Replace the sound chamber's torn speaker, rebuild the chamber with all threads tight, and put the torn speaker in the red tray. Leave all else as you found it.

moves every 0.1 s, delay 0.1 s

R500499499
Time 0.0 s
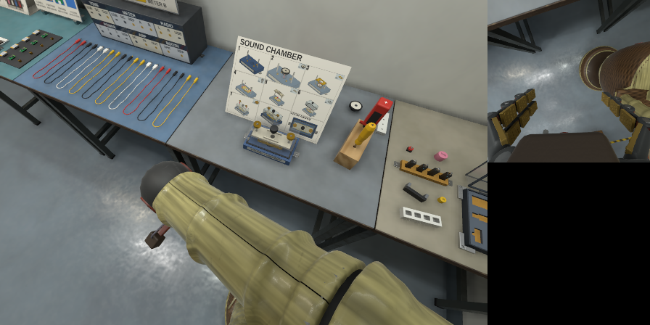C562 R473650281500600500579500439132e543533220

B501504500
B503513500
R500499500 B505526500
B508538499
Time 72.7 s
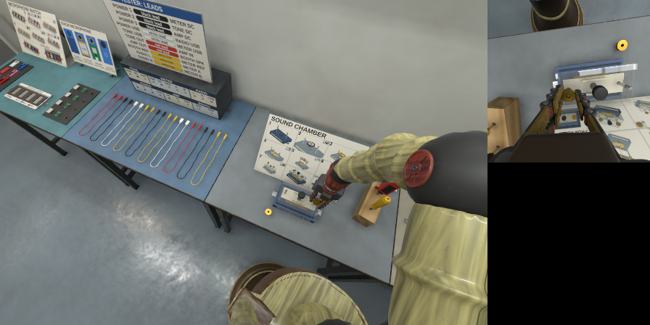C562 R578718321500600499412500548028e565557273

hold
R501499498
R501499498500502500500
R500498498500519500500
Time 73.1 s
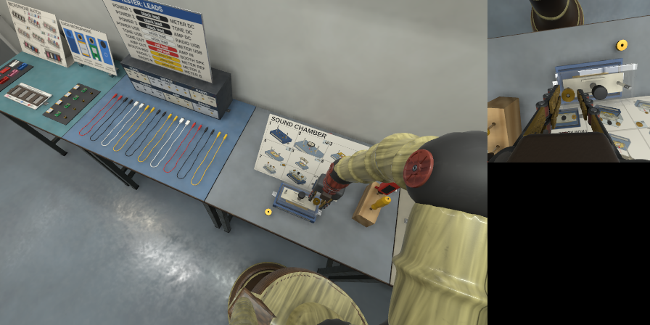C562 R578718321500600499412500548037e565557273

R500498498500541500500
R500498499500552500500
R500499499500554500500
R500498499500555500500
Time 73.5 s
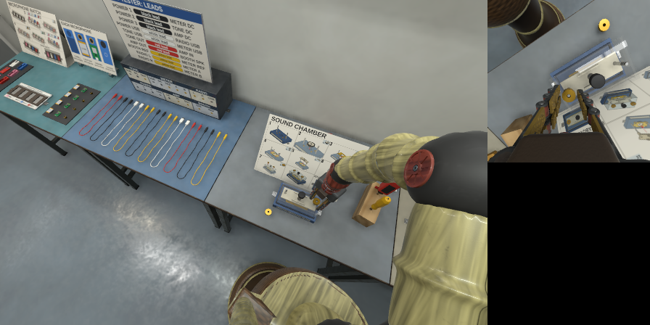C562 R578718321500600499447500585037e565557273

R500498498500555500500
R500498498500554500500
R500499499500554500500
R501499499500555500500
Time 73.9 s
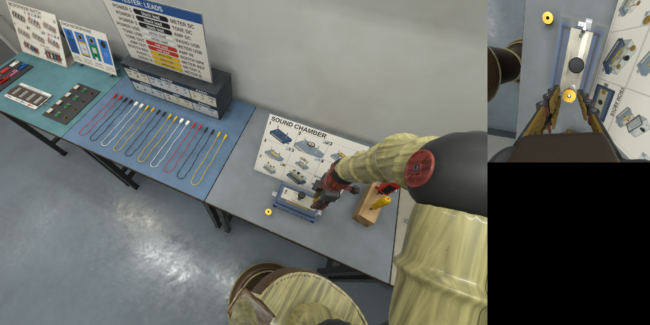C562 R578718321499600499527501596037e565556273

R501498499500555500500
R500498498500555500500
R500498499500554499500
R500499499500554499500
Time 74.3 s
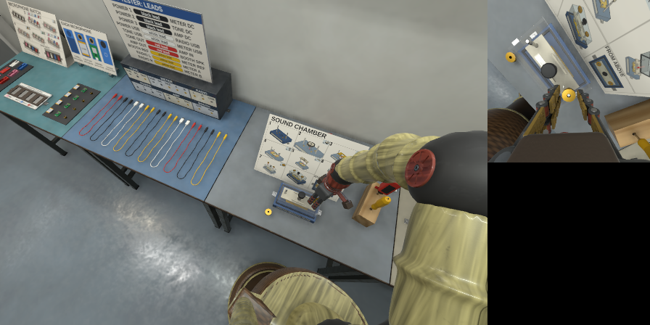C562 R578718321499600500589501545037e565556273

R500499499501555500500
R500498498501555500500
R500498498500555500500
R500498499500555501500
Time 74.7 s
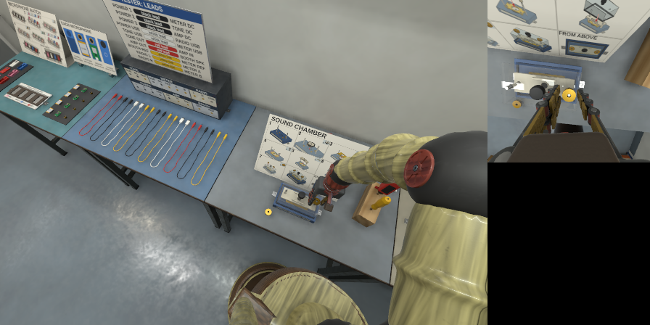C562 R578718321500600500594500465037e565556273

R501498499500554500500
R501498499500554500500
R500499499501555500500
R500499498501555500500
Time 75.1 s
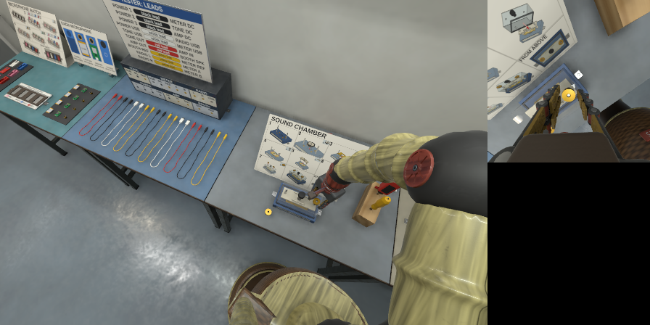C562 R578718321500600500538499407037e565556273

R500498498500555500500
R500498499500555500500
R500498499500554500500
R500499498500554500500
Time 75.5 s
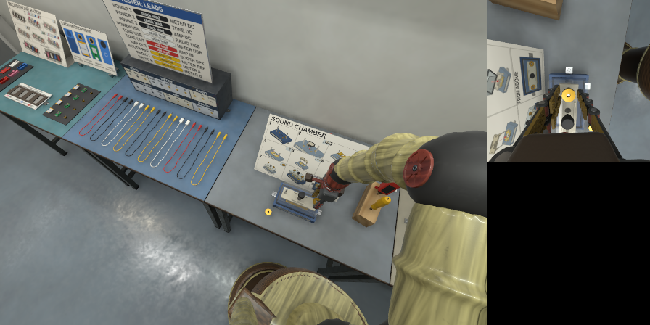C562 R578718321500600500457500410037e565556273

R500499498501555500500
R500498498501555500500
R500498499500553500500
R500498499500536500500
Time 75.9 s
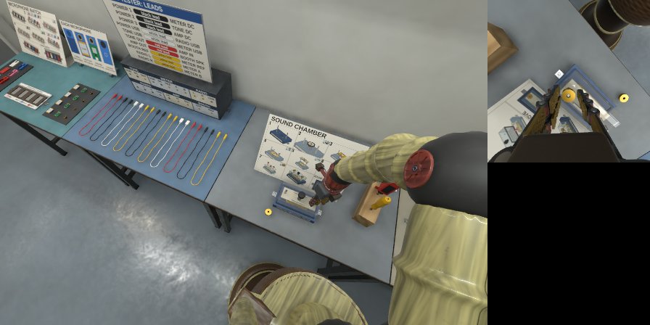C562 R578718321500600500404500471037e565556273

R500499499500514500500
hold
hold
R500498498500500500486
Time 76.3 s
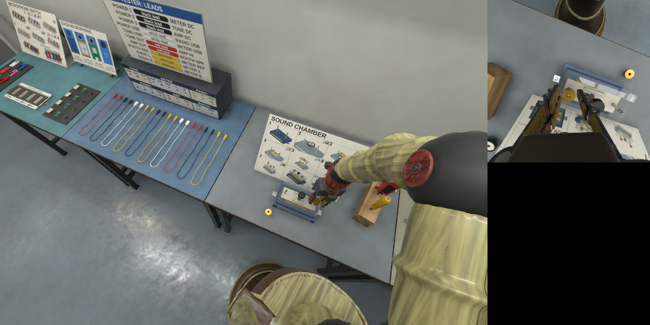C562 R578718321500600499400500503037e565557273

hold
hold
hold
hold
hold
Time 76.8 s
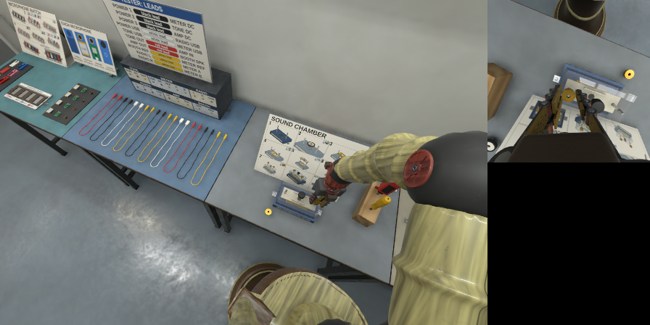C562 R578718321500600499400500503029e565557273

hold
R500498499500500500494
R500498499500498500500
R500498499500481500500
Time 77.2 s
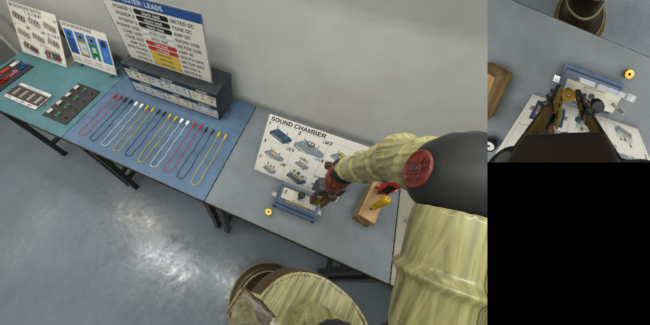C562 R578718321500600499400500503027e565557273

R500498498501460500500
R500498498501448500500
R500498499500446500500
R500498499500445500500
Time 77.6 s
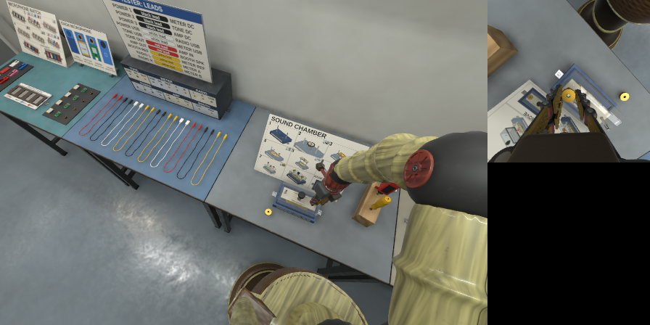C562 R578718321500600500411500454027e564556273

R500498499500445500500
R500498499500446500500
R500498499500445500500
R500498499500445501500
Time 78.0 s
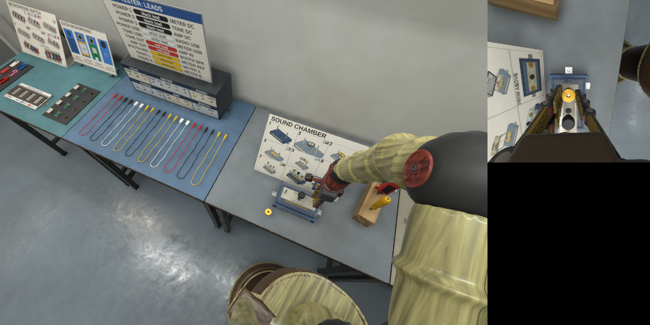C562 R578718321501600500474500404027e564556273

R500498499500445500500
R500498499500445500500
R500498499500445500500
R499498499500446500500
